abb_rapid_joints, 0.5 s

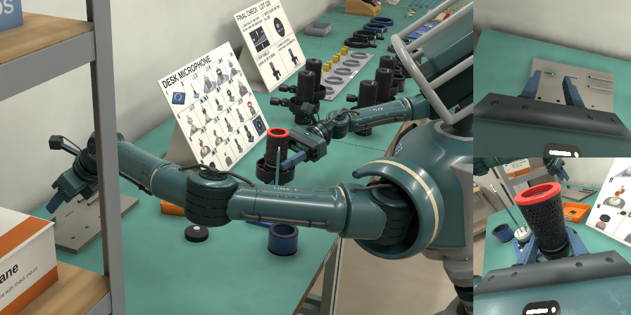R joints 81 50 -93 108 -30 21 -72, 476 -14 92, 20 95 -25, 98 -20 1, 53. L joints 100 49 -104 57 -100 53 -150, 691 474 85, 61 18 -77, 28 -96 0, 44. Torso joints 245. Base. Camera -403 1163 795, 59 -68 -43, -75 -66 3
T_ROB_R: MoveAbsJ [81.4,49.9,-93.0,107.6,-30.4,20.7,-72.0], vmax, fine, tool0;
T_ROB_R: g_MoveTo 53.2;
T_ROB_L: MoveAbsJ [99.9,49.3,-103.9,56.9,-99.6,52.7,-150.3], vmax, fine, tool0;
T_ROB_L: g_MoveTo 43.7;
Set_torso [244.9];
Set_base [0.0,0.0,0.0];

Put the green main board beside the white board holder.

T_ROB_R: MoveAbsJ [81.3,49.9,-92.9,107.6,-30.3,20.8,-72.1], vmax, fine, tool0;
T_ROB_R: g_MoveTo 43.7;
T_ROB_L: MoveAbsJ [98.3,49.6,-104.1,57.0,-100.3,50.5,-149.8], vmax, fine, tool0;
Set_base [-0.2,0.1,0.0];
